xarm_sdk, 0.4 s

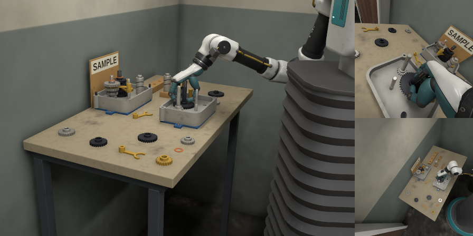R 437 -263 840, -3 22 -97, 99 11 -1, 8, tips 17 30 107, 18 61 109, 6 45 63, -10 43 56, -22 42 51. Base. Camera 461 963 1261, 0 -93 -36, -100 -1 4
arm.set_servo_cartesian([437.3, -262.7, 840.4, -179.3, -12.9, 95.9])
arm.set_gripper_position(70)
arm.move_thumb(17.4, 30.4, 107.1)
arm.move_index(18.0, 61.4, 108.8)
arm.move_middle(6.4, 45.2, 62.6)
arm.move_ring(-10.3, 43.1, 55.9)
arm.move_little(-22.0, 41.9, 51.0)
base.move(0.0, 0.0, 0.0)

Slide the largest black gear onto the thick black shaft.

arm.set_servo_cartesian([437.3, -262.7, 838.4, -179.2, -12.9, 95.8])
arm.set_gripper_position(55)
arm.move_thumb(17.5, 29.4, 107.6)
arm.move_index(18.0, 61.9, 108.8)
arm.move_middle(6.5, 44.5, 62.7)
arm.move_ring(-10.7, 42.6, 55.6)
arm.move_little(-21.5, 41.6, 51.4)
base.move(0.1, 0.1, 0.0)
